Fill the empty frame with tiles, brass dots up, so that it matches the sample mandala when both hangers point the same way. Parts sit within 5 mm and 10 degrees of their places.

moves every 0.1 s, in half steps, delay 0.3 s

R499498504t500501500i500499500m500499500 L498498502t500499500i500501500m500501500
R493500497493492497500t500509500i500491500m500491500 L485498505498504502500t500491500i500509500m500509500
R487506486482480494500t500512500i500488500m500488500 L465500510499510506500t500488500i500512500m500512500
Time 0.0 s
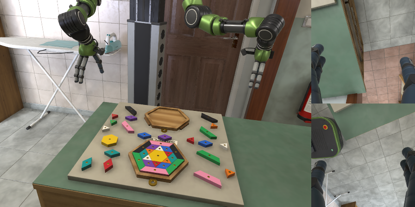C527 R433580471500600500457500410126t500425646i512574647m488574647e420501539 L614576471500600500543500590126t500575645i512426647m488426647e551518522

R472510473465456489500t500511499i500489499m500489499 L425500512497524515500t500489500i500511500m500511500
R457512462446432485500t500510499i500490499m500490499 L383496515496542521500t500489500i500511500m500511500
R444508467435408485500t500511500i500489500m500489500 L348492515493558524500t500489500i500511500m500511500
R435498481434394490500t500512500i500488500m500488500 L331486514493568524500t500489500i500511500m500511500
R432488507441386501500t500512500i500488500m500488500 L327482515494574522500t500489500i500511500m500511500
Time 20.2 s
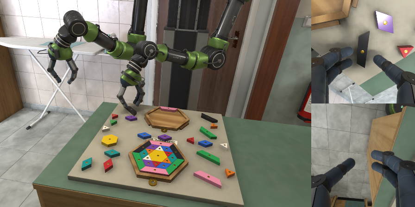C527 R409582459500600500600500508027t500477645i512522647m488522647e478564519 L479604455500600500419500442035t500527646i512475646m488475646e571561501

L502502502
L502508502
L502512502
L502514502
L504514501
L504514501
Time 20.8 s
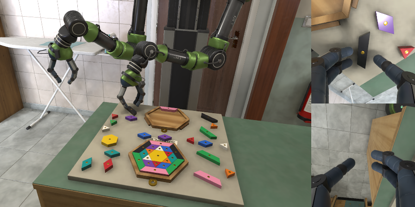C527 R409582459500600500600500508027t500477645i512522647m488522647e478564519 L479605455500600500418500442035t500527646i512475646m488475646e571561501

L504514501
L502514502
L502514502
L502514502
L502514502
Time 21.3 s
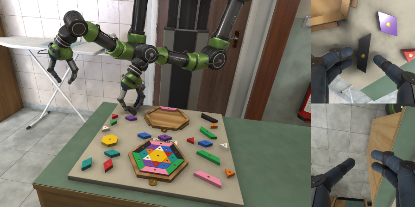C527 R409582459500600500600500508027t500477645i512522647m488522647e478564519 L480608455500600500418500442035t500527646i512475646m488475646e572562501

L502514502
L502514502
L502498502
hold
hold
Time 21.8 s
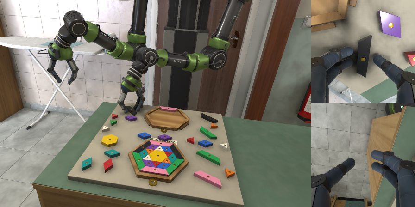C527 R409582459500600500600500508027t500477645i512522647m488522647e478564519 L480611454500600500418500442035t500526645i512474646m488474646e572562501

hold
hold
hold
Lt500497500i500502500m500502500
Lt500495500i500504500m500504500
Lt500495500i500504500m500504500
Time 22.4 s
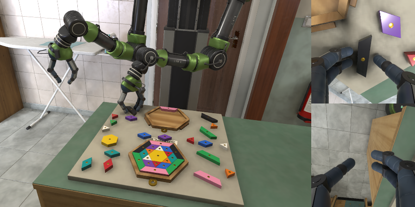C527 R409582459500600500600500508027t500477645i512522647m488522647e478564519 L480611455500600500418500442035t500527646i512474646m488474646e572562502

Lt500495500i500504500m500504500
Lt500494500i500504500m500504500
Lt500494500i500504500m500504500
Lt500494500i500504500m500504500
Lt500494499i500504500m500504500
Lt500499499i500505500m500504500
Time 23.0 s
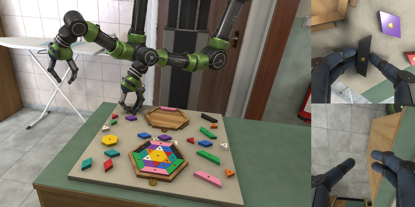C527 R409582459500600500600500508027t500477645i512522647m488522647e478564519 L480611455500600500418500442020t500518646i512481646m488481646e572562501

Lt500497498i500502499m500502499
Lt500493497i500504498m500504498
Lt500492497
Lt500493498
L502492502
